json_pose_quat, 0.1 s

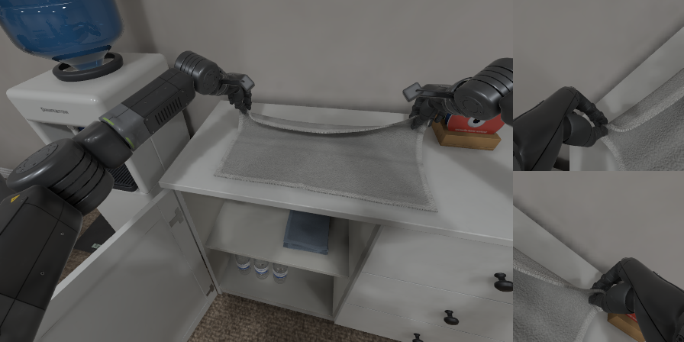R 793 -201 446, 29 2 -96, 96 5 29, 0, tips 17 41 126, 23 53 126, 8 50 125, -13 47 122, -27 49 109. L 802 240 445, 29 -5 -96, -94 17 -29, 0, tips 15 -38 125, 22 -53 126, 9 -52 126, -13 -47 121, -27 -49 109. Camera 196 24 790, 70 23 -68, 26 -96 -6
{"right": {"position": [0.793, -0.201, 0.446], "rotation": [0.099, 0.680, 0.719, 0.108], "gripper": 0.000, "thumb": [0.017, 0.041, 0.126], "index": [0.023, 0.053, 0.126], "middle": [0.008, 0.050, 0.125], "ring": [-0.013, 0.047, 0.122], "little": [-0.027, 0.049, 0.109]}, "left": {"position": [0.802, 0.240, 0.445], "rotation": [0.094, -0.635, 0.758, -0.112], "gripper": 0.000, "thumb": [0.015, -0.038, 0.125], "index": [0.022, -0.053, 0.126], "middle": [0.009, -0.052, 0.126], "ring": [-0.013, -0.047, 0.121], "little": [-0.027, -0.049, 0.109]}}

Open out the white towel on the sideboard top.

{"right": {"position": [0.818, -0.201, 0.417], "rotation": [0.102, 0.681, 0.717, 0.108], "thumb": [0.020, 0.085, 0.100], "index": [0.018, 0.027, 0.113], "middle": [0.006, 0.038, 0.118]}, "left": {"position": [0.827, 0.241, 0.417], "rotation": [0.113, -0.650, 0.740, -0.129], "thumb": [0.021, -0.081, 0.101], "index": [0.018, -0.027, 0.113], "middle": [0.005, -0.039, 0.119], "ring": [-0.013, -0.048, 0.122]}}
